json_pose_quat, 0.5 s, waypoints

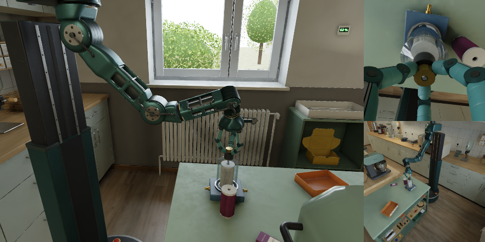R 557 210 217, 0 0 -100, -7 -100 0, 23, tips 0 -19 151, 18 10 152, -18 10 152. Base. Camera 680 -601 640, -35 87 -35, 93 38 0
{"arm": {"position": [0.557, 0.210, 0.217], "rotation": [0.002, 0.999, -0.035, 0.001], "gripper": 0.023, "thumb": [0.000, -0.019, 0.151], "index": [0.018, 0.010, 0.152], "middle": [-0.018, 0.010, 0.152]}, "base": [0.000, 0.000, 0.000]}

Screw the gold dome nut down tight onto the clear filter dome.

{"arm": {"position": [0.558, 0.210, 0.217], "rotation": [0.004, 0.995, -0.098, 0.003], "gripper": 0.008, "thumb": [0.000, 0.005, 0.137], "index": [-0.015, -0.009, 0.128], "middle": [0.013, -0.008, 0.129]}}
